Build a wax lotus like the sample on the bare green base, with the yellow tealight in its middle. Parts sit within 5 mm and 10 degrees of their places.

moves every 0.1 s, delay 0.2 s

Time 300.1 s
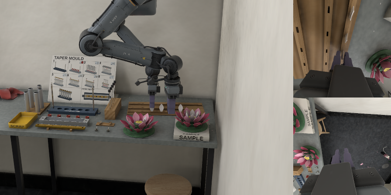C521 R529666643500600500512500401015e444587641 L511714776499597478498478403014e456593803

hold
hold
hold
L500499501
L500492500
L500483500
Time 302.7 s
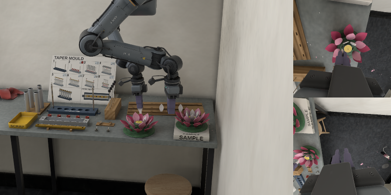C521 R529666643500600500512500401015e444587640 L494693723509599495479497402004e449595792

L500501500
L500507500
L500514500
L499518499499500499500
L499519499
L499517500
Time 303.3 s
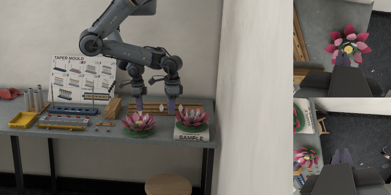C521 R529666643500600500512500401015e444587640 L494699723510599495478497402004e450596790

L500513500
L500509500
L500506501
L501504501
L500503500
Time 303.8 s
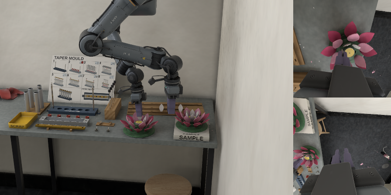C521 R529666643500600500512500401015e444587640 L494705723510599495479497402004e450598787

hold
L500502498
L499502498
L499502497
hold
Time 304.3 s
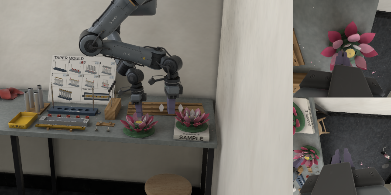C521 R529666643500600500512500401015e444587641 L494706723510599495479497402004e450598786

L498502499
L498501500
L498501501
hold
hold
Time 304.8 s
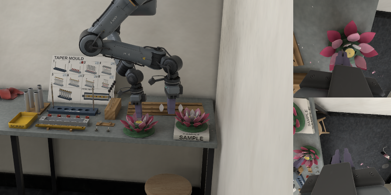C521 R529666643500600500512500401015e444587641 L493706723511599494479497402004e450598786

L500501501497500504500
L502502501494500508500
L503503502493500509500
L502503502492500508500
L501503502493500505500
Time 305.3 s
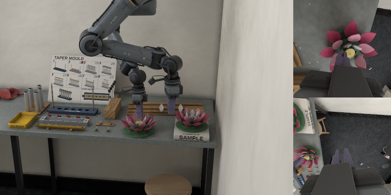C521 R529666643500600500512500401015e444587641 L494707723502599488479488403004e449597787

L501503502496500502500
L500502501
hold
L500500500500500500500
hold
hold
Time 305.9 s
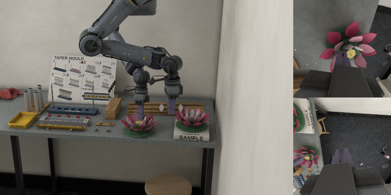C521 R529666643500600500512500401015e444587641 L494708724497598481480480404004e449597787

L500500500500500500510
hold
hold
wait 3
L500499501
L501492502
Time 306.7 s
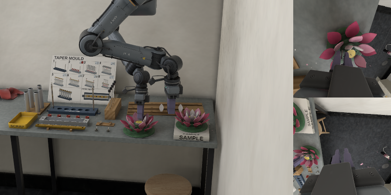C521 R529666643500600500512500401015e444587641 L494708724497598481480480404014e449597786

L501484504
L503478509
L507477516
L513485529500499500500
L518494540500497499500
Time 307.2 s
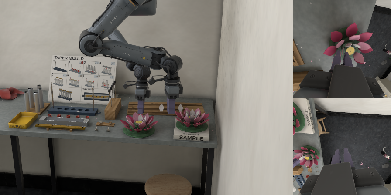C521 R529666643500600500512500401015e444587641 L497698730497598480480480404014e445593791

L519499547499495499500
L519501549499494499500
L521501547499494500500
L523500544499494500500
L527500542499494501500
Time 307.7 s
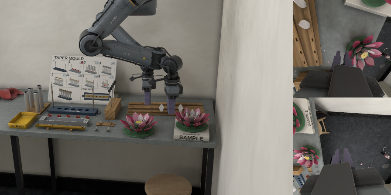C521 R529666643500600500512500401015e444587641 L506698753500598479488480403014e445589799

L530501539499495502500
L530502534499497502500
L526504529500498502500
L519509523
L513512518500499501500
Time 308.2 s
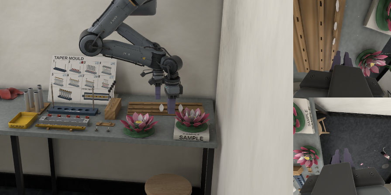C521 R529666643500600500512500401015e444587641 L523699774500598478497478402014e456593803

L506513510
L502512504
L499508500
hold
hold
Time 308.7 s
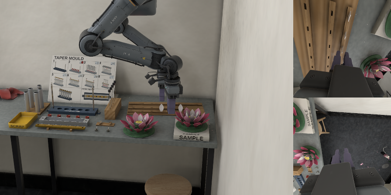C521 R529666643500600500512500401015e444587640 L525705778499597478498478403014e461596803

hold
L501507498
L501515497
L501517495
L499516496
L500512497
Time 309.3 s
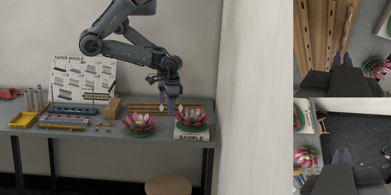C521 R529666643500600500512500401015e444587640 L525709777499598478498478403014e464598801

L500508498
L500504499
hold
hold
L500500500500500500486
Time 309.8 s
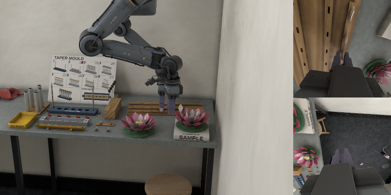C521 R529666643500600500512500401015e444587640 L525714776499598478498478403014e465599800

hold
hold
hold
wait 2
L500495501
L500487501
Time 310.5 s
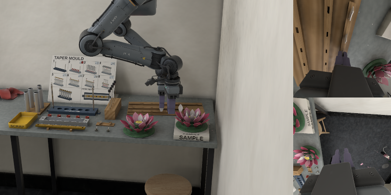C521 R529666643500600500512500401015e444587641 L525714776499597478498478403004e465599799

L500477500
L499468499
L497462495500497500500
L493458486500493500500
L486465474501488499500
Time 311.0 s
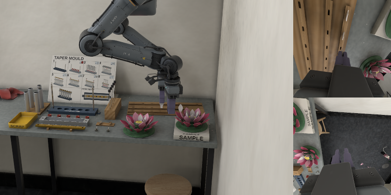C521 R529666643500600500512500401015e444587641 L525700775500598478500478402004e459595803

L480482462503483499500e464489484
L476495455504479499500
L475499455505477499500
L474500458505476499500
L474500462506477499500
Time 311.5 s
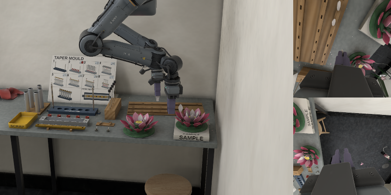C521 R529666643500600500512500401015e444587640 L516690758507598484527483405004e440589794

L474500464507478500500e493499487
L470500463507480501500e499505484
L468500462506484501500
L468500464505488501500
L471500467505490501500
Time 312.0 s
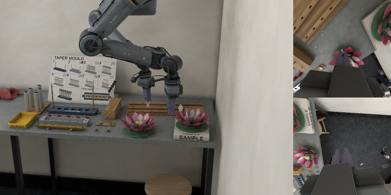C521 R529666643500600500512500401015e444587641 L500690737510599498563492422004e436589783

L477500472504492501500
L484501476502494501500
L491507486501497500500
L496511495
L500507500
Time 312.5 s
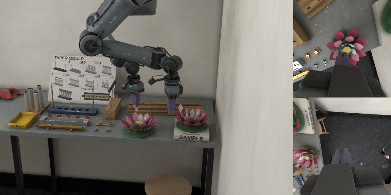C521 R529666643500600500512500401015e444587641 L488691721508600506574498433004e435591769

L501502500
hold
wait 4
L501500501
hold
hold
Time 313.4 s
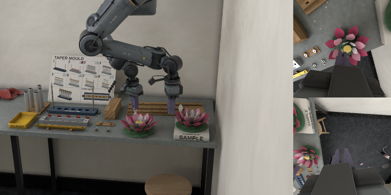C521 R529666643500600500512500401015e444587641 L487693721509599506574498433004e435591769

hold
L499507499
L499515499
L499519499
L499520500
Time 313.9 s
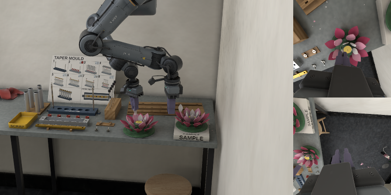C521 R529666643500600500512500401015e444587641 L487696721509599506574498433004e436592768

L499517500
L500513500e505505500
L500509500
L500506500
L500504500
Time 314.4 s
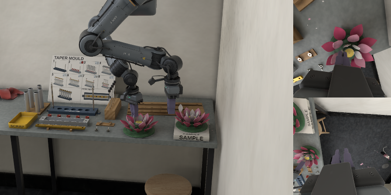C521 R529666643500600500512500401015e444587640 L487705721509599506574498433004e438594767

L500503500
hold
L501502499
hold
L502502498
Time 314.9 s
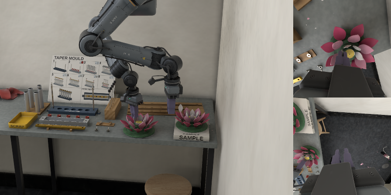C521 R529666643500600500512500401015e444587640 L487706721508599506574498433004e439594766

L501502498
L500503498
L498502499
L498502498
hold
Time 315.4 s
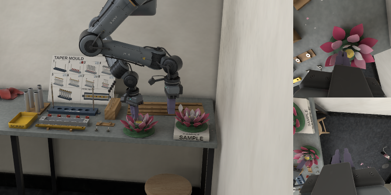C521 R529666643500600500512500401015e444587640 L488706720509599506574498433004e439595765

hold
L499501500
L499499501
L499500501
hold
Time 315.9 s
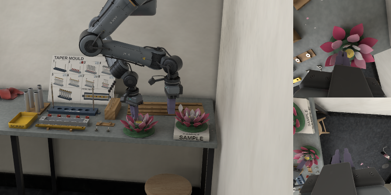C521 R529666643500600500512500401015e444587640 L487706720509599506574498433004e439595766

L500501500
hold
L501501500
hold
L500500499
L500501499500500499500
hold
L499501499
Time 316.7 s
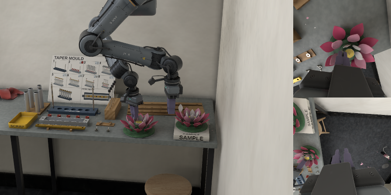C521 R529666643500600500512500401015e444587640 L487706720509599506574497433004e439595765

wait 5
L499500499
hold
hold
L499501500495500500500
L499502502490500499500
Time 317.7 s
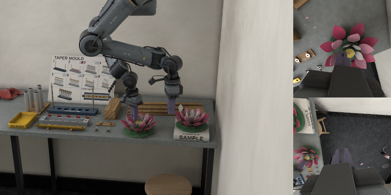C521 R529666643500600500512500401015e444587640 L487707720510599505574497433004e439595765

L499503503488500498500
L499504503489500497500
L499503502492500497500
L499502501496500498500
L499502500
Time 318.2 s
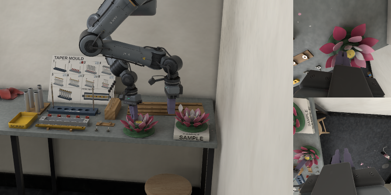C521 R529666643500600500512500401015e444587640 L487708721513598488574482435004e435591774

hold
L499500500500500500500
hold
L500500500500500500510
hold
hold
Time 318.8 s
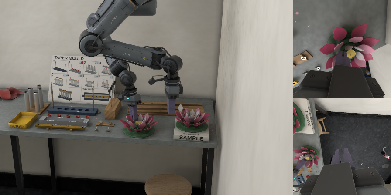C521 R529666643500600500512500401015e444587640 L487708721515598487573481435004e435591774

hold
L500499501
L499491502
L498483504
L502478509
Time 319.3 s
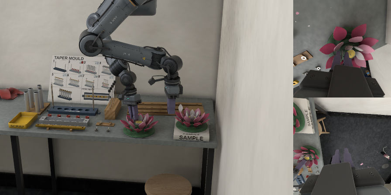C521 R529666643500600500512500401015e444587640 L487707722515598487574481435014e434590775

L509477515500501500500
L521485526500504500500e504496527
L530495535500508499500
L536500542499512499500
L534500541499516499500
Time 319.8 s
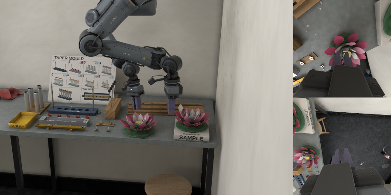C521 R529666643500600500512500401015e444587640 L494698733514598487569481430014e434587786

L534500541499521499500
L534500540499524499500
L536500538499525499500
L537501536499525500500
L539501535499523501500
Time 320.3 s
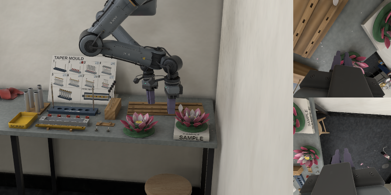C521 R529666643500600500512500401015e444587640 L516698757509598480532478408014e448589803

L539500533500520501500
L536501530500516501500
L532504526499512501500
L526508522499508501500
L518512517500506501500
